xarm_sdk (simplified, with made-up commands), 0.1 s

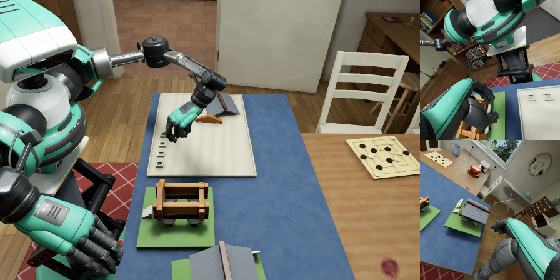R 378 -461 400, 0 0 -100, 100 0 0, 96, tips 15 -12 123, 21 106 124, 4 106 125, -13 107 122, -28 104 102. L 429 82 222, -5 2 -100, 79 61 -3, 26, tips 15 -26 125, 24 -67 126, 6 -68 125, -10 -40 66, -22 -40 59. Base. Camera 621 -741 915, -8 76 -64, 99 13 3
right.set_servo_cartesian([378.1, -461.5, 400.2, 179.8, -0.1, 90.0])
right.set_gripper_position(850)
right.move_thumb(14.9, -12.0, 123.1)
right.move_index(21.1, 105.6, 124.2)
right.move_middle(3.9, 106.3, 125.3)
right.move_ring(-12.6, 106.7, 121.6)
right.move_little(-28.2, 104.4, 102.2)
left.set_servo_cartesian([428.6, 81.8, 222.4, -178.2, -2.8, 127.4])
left.set_gripper_position(234)
left.move_thumb(14.8, -26.1, 124.8)
left.move_index(23.8, -67.3, 125.7)
left.move_middle(6.3, -67.7, 125.0)
left.move_ring(-10.2, -40.0, 65.6)
left.move_little(-21.6, -39.7, 59.0)
base.move(0.0, 0.0, 0.0)

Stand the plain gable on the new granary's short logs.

right.set_servo_cartesian([378.0, -461.3, 400.5, 179.7, 0.0, 90.0])
left.set_servo_cartesian([438.6, 147.5, 212.5, -178.6, -2.4, 136.9])
left.set_gripper_position(233)
left.move_thumb(14.9, -25.5, 124.8)
left.move_index(23.7, -67.2, 125.7)
left.move_ring(-10.2, -40.0, 65.8)
left.move_little(-20.9, -39.2, 59.6)
base.move(0.0, 0.1, 0.0)
